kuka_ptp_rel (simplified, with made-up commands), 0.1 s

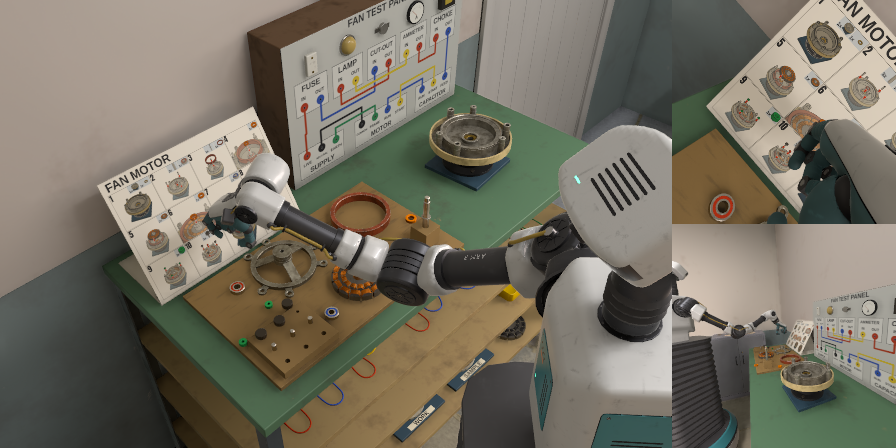R joints 47 25 70 11 -80 13, 621 -463 136, -1 1 -100, 92 -40 -2, 27, tips 16 18 107, 16 76 108, 6 44 74, -10 40 66, -21 39 59. Torso joints 345. Base. Camera 257 522 1098, 11 -73 -67, -99 -11 -4

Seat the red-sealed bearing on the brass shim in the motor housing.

PTP_REL {A1 -1.16, A2 -1.02, A3 -1.20, A4 -1.82, A5 2.30, A6 1.71}
GRIP(26.7)
